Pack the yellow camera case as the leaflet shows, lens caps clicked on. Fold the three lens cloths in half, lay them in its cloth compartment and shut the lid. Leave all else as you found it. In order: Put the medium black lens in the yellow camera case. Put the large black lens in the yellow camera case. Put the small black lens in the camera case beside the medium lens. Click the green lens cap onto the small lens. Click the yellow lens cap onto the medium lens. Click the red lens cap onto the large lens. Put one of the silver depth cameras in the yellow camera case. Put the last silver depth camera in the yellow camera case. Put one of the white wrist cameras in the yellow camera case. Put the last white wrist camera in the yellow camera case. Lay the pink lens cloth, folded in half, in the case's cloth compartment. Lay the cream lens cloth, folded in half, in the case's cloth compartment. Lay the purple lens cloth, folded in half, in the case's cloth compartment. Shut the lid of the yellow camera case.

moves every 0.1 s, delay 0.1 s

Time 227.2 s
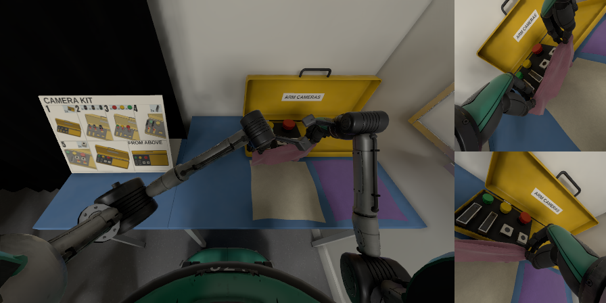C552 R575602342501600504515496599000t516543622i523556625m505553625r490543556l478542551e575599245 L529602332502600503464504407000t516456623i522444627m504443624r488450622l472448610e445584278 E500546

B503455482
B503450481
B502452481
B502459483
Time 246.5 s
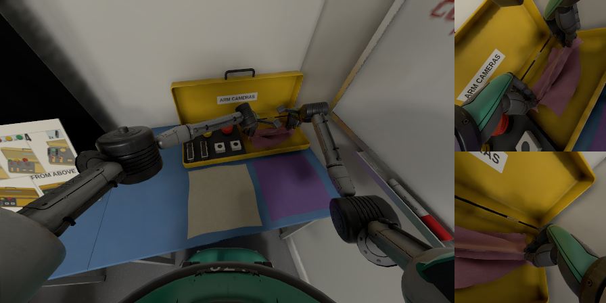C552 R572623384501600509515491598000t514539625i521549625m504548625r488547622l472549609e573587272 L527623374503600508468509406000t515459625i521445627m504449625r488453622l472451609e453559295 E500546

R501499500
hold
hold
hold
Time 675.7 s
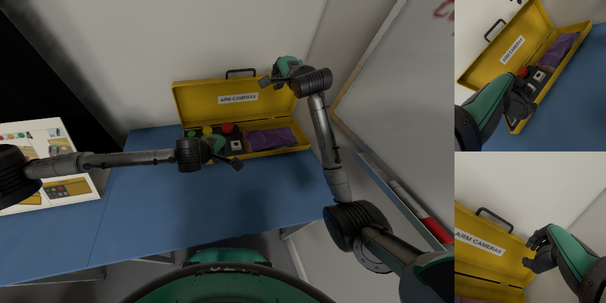C552 R541567383498580560497440580023t515528624i521566625m504566625r488566622l472568609e570589270 L492607326505599514471515405011t515466624i521440626m504440625r487440622l473437609e399556279 E500546

R477487512508496501500e497494508 L483506480500497500500
R477490513508497501500e500493509 L483507482499497500500
R478491513508497501500e498493509 L484507483499497501500
R478493513507497501500e497493509 L485507483500497501500
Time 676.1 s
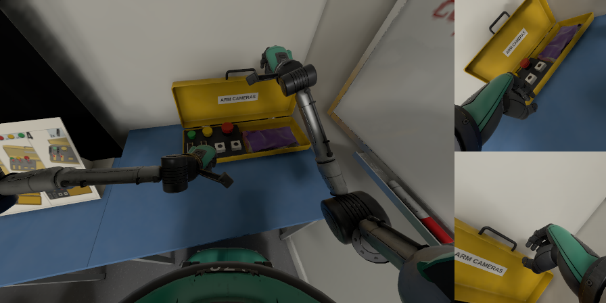C552 R531561389494572569494431572023t515528624i521566625m504566625r488566622l472568609e569586274 L485610317504599514475515404011t515466624i521440626m504440625r487440622l473437609e393556272 E500546

R478493514507497501500e498492510 L486508483500497500500
R478494514508497501500e499491511 L485508483500497500500
R479494512507497501500e498491510 L486507485500497500500
R487496507504498500500 L491504491
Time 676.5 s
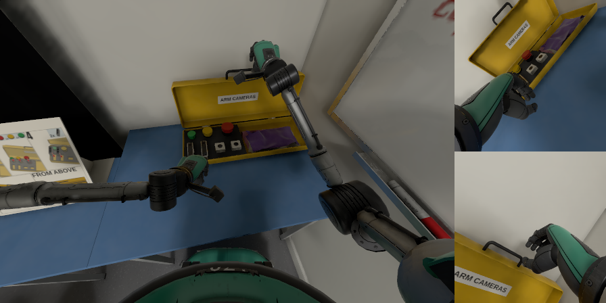C552 R522558395490565576492424564023t515528624i521566625m504566625r488566622l472568609e568583278 L478613310503599514479514403011t515466624i521440626m504440625r487440622l473437609e388556266 E500546

R495498503502499500500
L500500499
hold
hold
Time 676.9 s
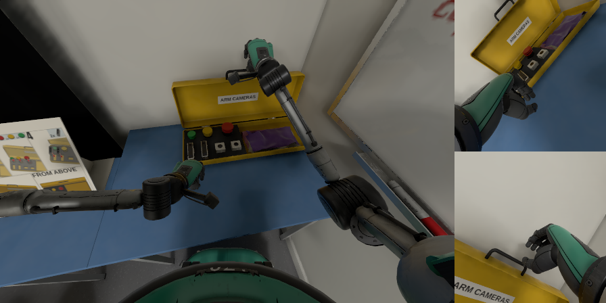C552 R518557397488562578491421561023t515528624i521566625m504566625r488566622l472568609e567581280 L476614308503599514481514403011t515466624i521440626m504440625r487440622l473437609e386556264 E500546

hold
R498503503499499500500t500497500i500503500m500503500r500503500l500504500
R497507506498499500500
R495509507498499500500e500495505
R495509507498499499500e503493506
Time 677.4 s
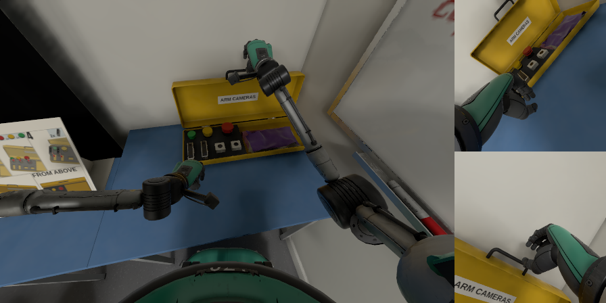C552 R518558399487563577490422562027t515526624i521568625m504568625r488568622l472571609e567581280 L476614308503599514481514403011t515466624i521440626m504440625r487440622l473437609e386556264 E500546

R495509508498499499500e503492507
R495508508498499500500e502492507
R495509507497499500500e500494506
R496508507497498500500e498495504
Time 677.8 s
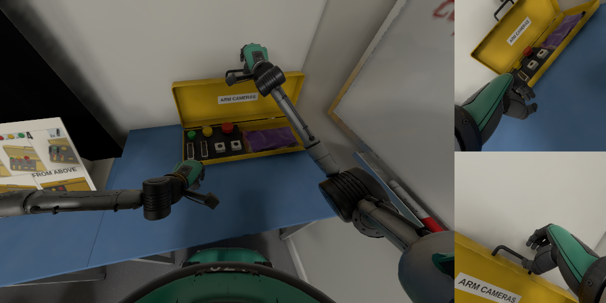C552 R516562402487565575489424564029t515525624i521569625m504569625r488569622l472572609e568578283 L476614308503599514481514403011t515466624i521440626m504440625r487440622l473437609e386556264 E500546

R497505504e498498502
hold
hold
hold
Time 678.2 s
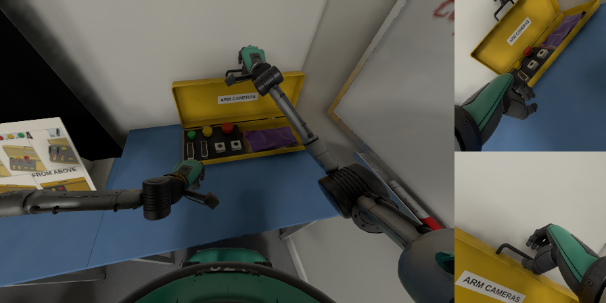C552 R514565404486567573488426566029t515525624i521569625m504569625r488569622l472572609e567577284 L476614308503599514481514403011t515466624i521440626m504440625r487440622l473437609e386556264 E500546

R500502505498500499500t500502500i500498500m500498500r500498500l500498500
R499504509496500499500t501505499i500499500m500499500
R497505511496500499500t500502500m500498500
R497505509496500499500t500504500i500499500r500497500l501497500
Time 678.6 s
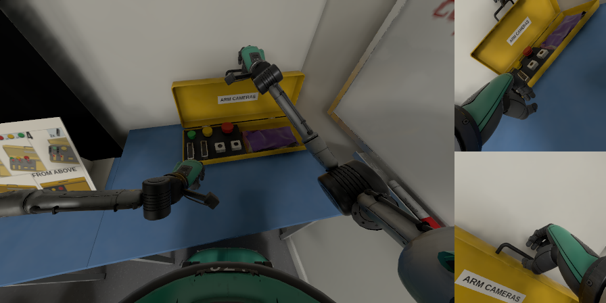C552 R514566405486569571487427568026t515526624i521568625m504568625r488568622l472570609e567575286 L476614308503599514481514403011t515466624i521440626m504440625r487440622l473437609e386556264 E500546

R499505507t501509498i499496499m500498499r500498500
R500505505499500500500t500499500i500499500m499500500
R500506504t500505499i500497500m500497500
R499504503t499497502i500501501m500499501r500497500l500498500
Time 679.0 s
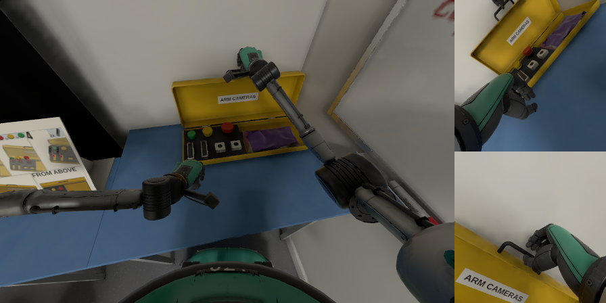C552 R514568409487572568487430570018t516533623i521565625m504566625r488566622l473568609e565572288 L476614308503599514481514403011t515466624i521440626m504440625r487440622l473437609e386555264 E500546

R499504501t500501501i500497500m500495500r500494500l500495500
Rt500502501i500496500m500495500
R501501499t500505500i500495500m500495500r500494500l500495500
Rt500505500i500496500m500495500r500494500l500495500
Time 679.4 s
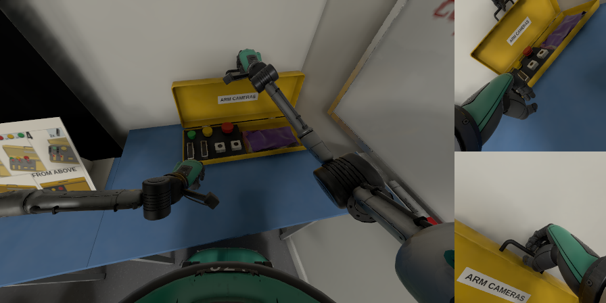C552 R513570409487572568487430570016t515532624i521563625m504562625r488561622l473563609e564572288 L476614308503599514481514403011t515466624i521440626m504440625r487440622l473437609e387555264 E500546

Rt500505500i500496500m500495500r500494500l500495500
Rt500505500i500495500m500495500r500499499l500494500 L500500500
Rt500500499m500500499l500494500
Rt500503499i500499500m500498499r500497499l500496500
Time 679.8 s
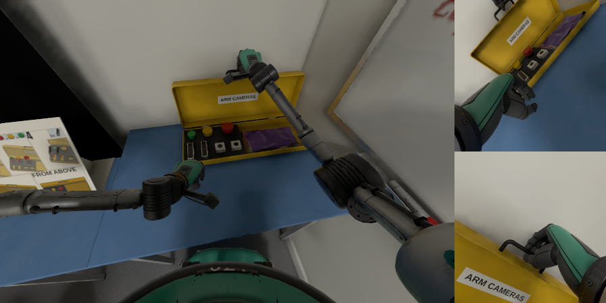C552 R513570409487571569487430570007t515536625i521558625m504558626r487558623l473558610e564572288 L476614308503599514481514403011t515466624i521440626m504440625r487440622l473437609e386556264 E500546

Rt501511496i500496498m500496498r500498499
Rt502519494i499492497m501493498r500497499
Rt502523492i499489496m501492497r501495498
Rt502521492i499489496r501496498
hold
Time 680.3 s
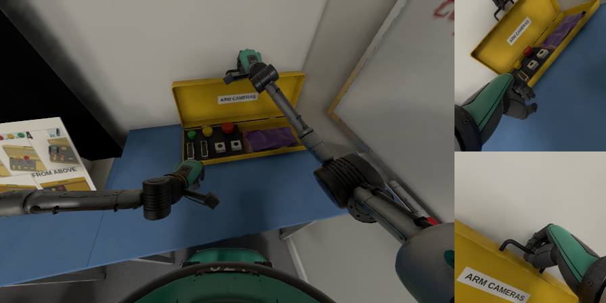C552 R513570409487572569486430570004t515539624i521558625m504558626r488558622l472554610e564573288 L476614308503599514481514403011t515466624i521440626m504440625r487440622l473437609e387556264 E500546

hold
R501499496r500497499
R502498491m500492496
R503498486499501500500
R503498482
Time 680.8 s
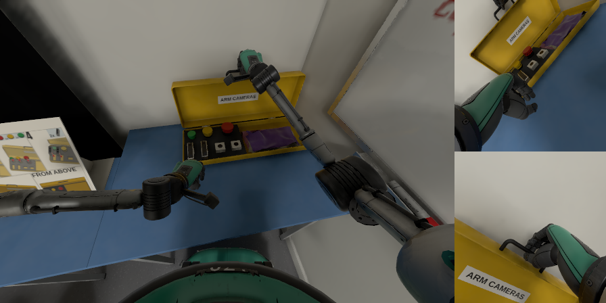C552 R514570407487572569487430570004t515539624i521558625m504558626r487558622l472554610e565574287 L476614307503599514481514403011t515466624i521440626m504440625r487440622l473437609e387556264 E500546

R504499477498500500500
R505500474
R505501473
R505503474498500500500e515510486
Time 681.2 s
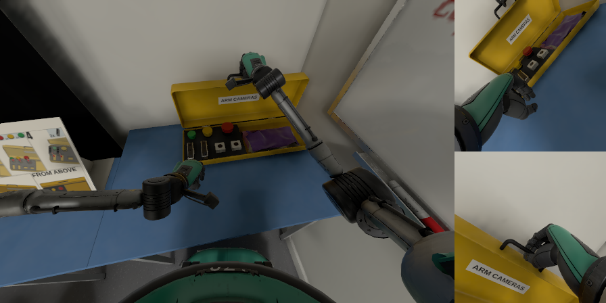C552 R516569397487573567486431571004t515538624i521557625m504557625r487558622l472554610e570578282 L476614308503599514481514403011t515466624i521440626m504440625r487440622l473437609e387556264 E500546

R505505475e515508486
R505506475498500500500e514509485
R505507475e512510484
R505508475498500500500
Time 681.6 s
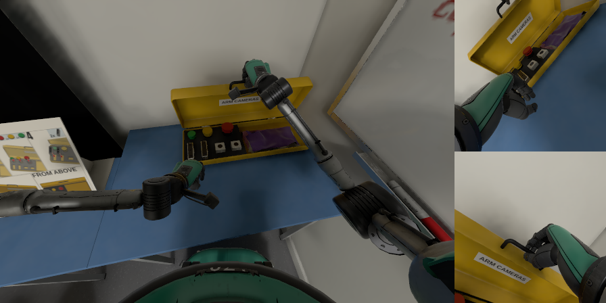C552 R518571387488574566486433573003t515539624i521557625m504557625r487558621l472554610e576582276 L476614308503599514481514403011t515466624i521440626m504440625r487440622l473437609e387555264 E500546

R505508475
R505510476498500500500
R504511477
R504511477498501500500
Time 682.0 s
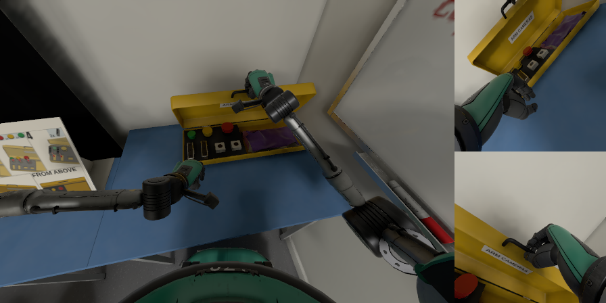C552 R520575376488575565486434574001t515540624i521556625m504556625r487558622l472554610e581586268 L476614308503599514481514403011t515466624i521440626m504440625r487440622l473437609e387556264 E500546

R504513477
R504514478498500500500
R504515479
R504516480
